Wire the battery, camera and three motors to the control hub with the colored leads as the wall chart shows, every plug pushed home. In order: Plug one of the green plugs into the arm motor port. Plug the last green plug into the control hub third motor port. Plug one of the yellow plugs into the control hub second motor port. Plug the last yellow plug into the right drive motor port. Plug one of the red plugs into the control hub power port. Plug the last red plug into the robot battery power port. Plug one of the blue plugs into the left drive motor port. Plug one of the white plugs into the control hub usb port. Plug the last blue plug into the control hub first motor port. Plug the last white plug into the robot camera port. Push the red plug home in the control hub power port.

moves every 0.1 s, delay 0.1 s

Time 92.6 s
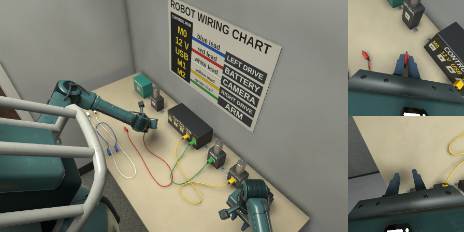C544 R553706334500600500440500580034e546658260 L467717464514571569598500480012e399636421

L526497494500537500500e481500498
L525498495499536500500e485502498
L524501496499532500500e494503499
L523505497499527499500e506501501
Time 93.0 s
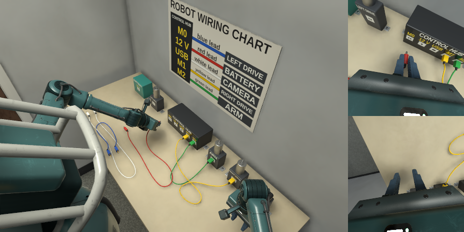C544 R553706334500600500440500580034e546658260 L478716462547571553575500433012e392635420

L522511499500516499500e513505501
L521515501e521511502
L520519503e525513501
L518520504e524515500
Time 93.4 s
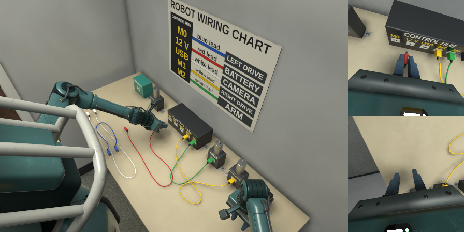C544 R553706334500600500440500580034e546658260 L487720462556571543560500420012e396637420

L511512503
hold
hold
hold
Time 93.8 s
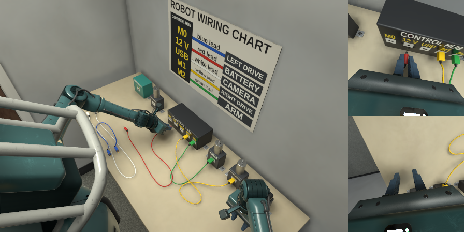C544 R553706334500600500440500580034e546658260 L491725463556571543561500421012e403641420

L500500500
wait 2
L502500501500501501500
L505500502499502501500
L506500503
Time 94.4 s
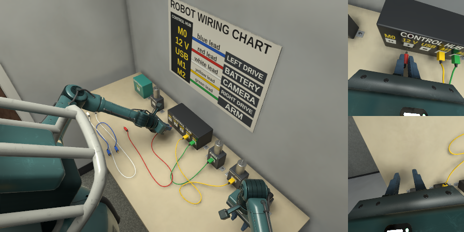C544 R553706334500600500440500580034e546658260 L491725463556571543560500420012e403641420

L506500504499501501500
L505500503500501501500
L506499503500502501500
L504500503
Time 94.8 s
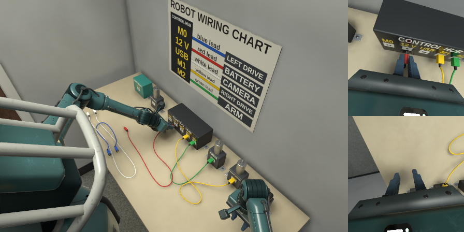C544 R553706334500600500440500580034e546658260 L494725464556572541559500419012e408639421

L504499504
L504500503
L505500503e504501499
L506500503e504503499
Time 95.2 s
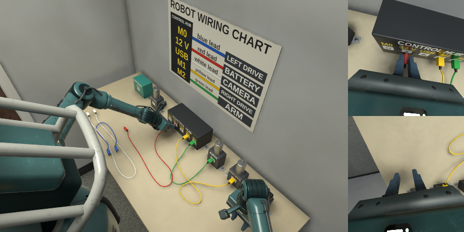C544 R553706334500600500440500580034e546658260 L495725466556572540558500418012e411638420

L506500504e504503499
L507500504e505503499
L509500505e508503499
L510500506e509504499
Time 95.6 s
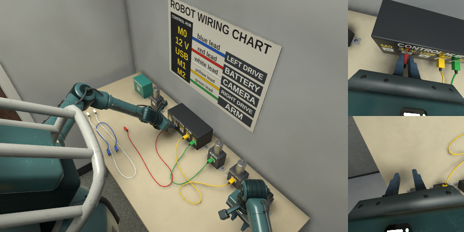C544 R553706334500600500440500580034e546658260 L496725466556573540558500418012e412639420

L511500506e509505499
L508499505e502504499
L505499503
L503499501
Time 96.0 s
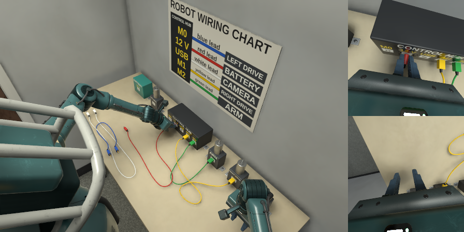C544 R553706334500600500440500580034e546658260 L497725467555574539558500419012e413639420

L502498500
hold
hold
hold
hold
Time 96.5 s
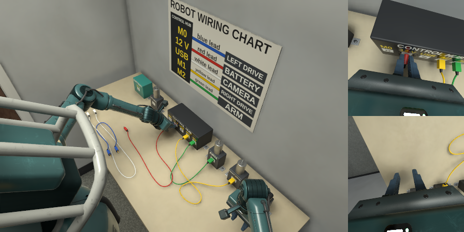C544 R553706334500600500440500580034e546658260 L497725467556573540558500418012e412640420

hold
L504499501
L505499502
L507499504
L509499505
L509499505502500500500e504506499
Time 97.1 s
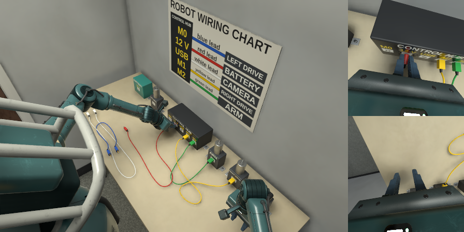C544 R553706334500600500440500580034e546658260 L497725467555573540558500419012e412640420

L509499505504500501500e501510499
L509500505502500499500
L508499505499501496500
L508500505496501495500
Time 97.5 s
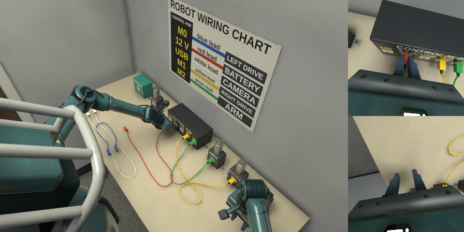C544 R552706334500600500440500580034e546658260 L497725467554574541558502419012e412641420

L509499505496500495500e504500499
L509500505500500497500e502507499
L509500505504500499500e500511499
L509500505505501501500e503508499
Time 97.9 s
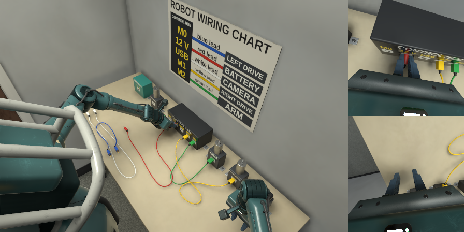C544 R552706334500600500440500580034e546658260 L497725467556574538558498419012e412641420

L509499505505501501500
L507499504
L505499502501500498500
L503499500499500497500
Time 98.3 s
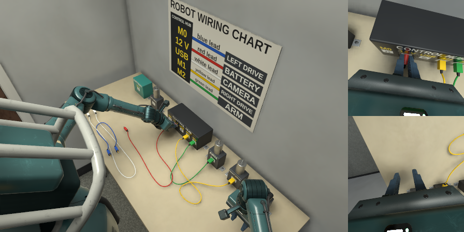C544 R553706334500600500440500580034e546658260 L497725467554574541558503419012e412642420

L501499499499501497500
hold
hold
L501499499500500499500
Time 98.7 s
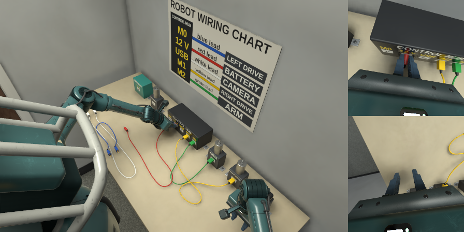C544 R553706334500600500440500580034e546658260 L497725467555573540558500418012e410642420

hold
hold
L501499499500501499522
hold
hold
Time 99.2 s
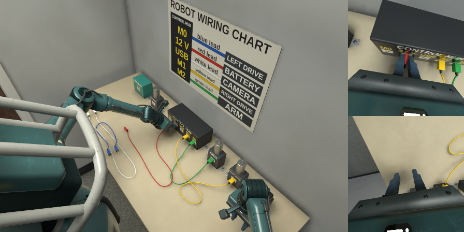C544 R553706335500600500440500580034e546658260 L498725467556573540558500418015e410643420

hold
hold
hold
L498498499
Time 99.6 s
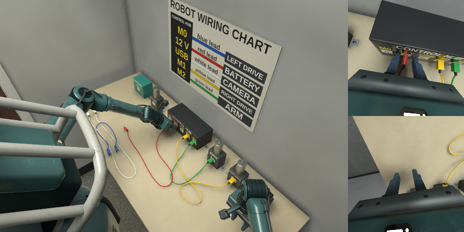C544 R553706334500600500440500580034e546658260 L498725467557572539557500418034e410643420

L492489494
L485478489
L480473487
L478474488500498500500
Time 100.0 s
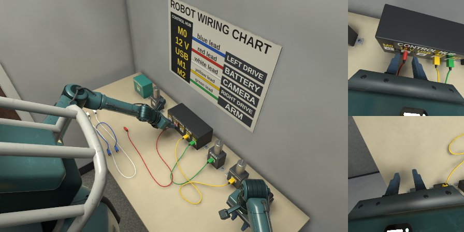C544 R553706334500600500440500580034e546658260 L493719464557572540557500418034e404640420

L476480493500491500500
L473486498500483500500
L468493503500473500500
L464498507501465500500
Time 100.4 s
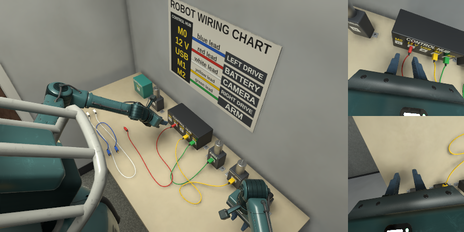C544 R553706334500600500440500580034e546658260 L483711461549572549570500429034e391637420

L462501509501462499500
L461503510501461499500
L459504509501461500500
L460504508501461500500e514502502
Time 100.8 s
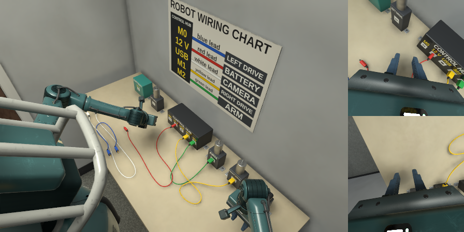C544 R553706334500600500440500580034e546658260 L469711464522572566595499469034e389640419

L459504507501461501500
L460504506501461501500
L460507504500461501500
L462508504500463500500
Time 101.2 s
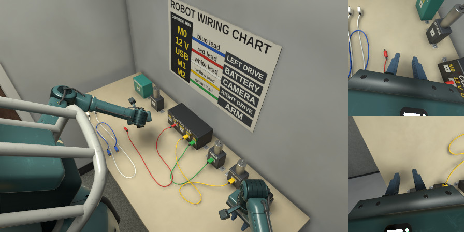C544 R553706334500600500440500580034e546658260 L450713467479571567595500530034e394641420

L466512503500472500500
L471516503500483500500
L476519503500492501500
L481518503
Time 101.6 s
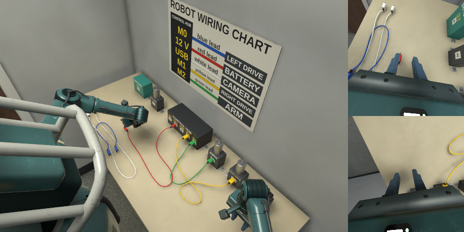C544 R553706334500600500440500580034e546658260 L436719469457571556579500561034e397644420

L488515502
L493510502
L497505501
hold
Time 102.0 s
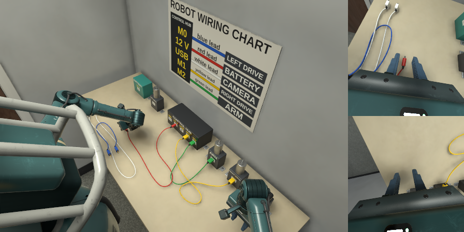C544 R553706334500600500440500580034e546658260 L432724469456571555578500562034e395646419

hold
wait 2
L500508500500500500489
L500515500
L500519500
